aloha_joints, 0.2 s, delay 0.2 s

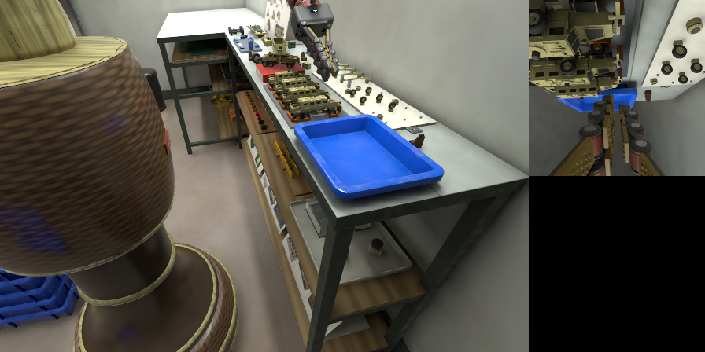R joints -29 42 29 77 -51 76 -27, 584 67 870, 0 -86 -52, 100 -1 2, 6. Torso joints 223. Base. Camera 303 -500 1052, 16 77 -62, 97 -23 -4
[-0.501, 0.741, 0.513, 1.342, -0.882, 1.335, -0.463, 0.05, 0.223, 0.000, 0.000, 0.000]

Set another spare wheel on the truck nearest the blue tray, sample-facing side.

[-0.372, 0.857, 0.441, 1.194, -0.951, 1.329, -0.603, 0.17, 0.223, 0.000, 0.000, 0.000]
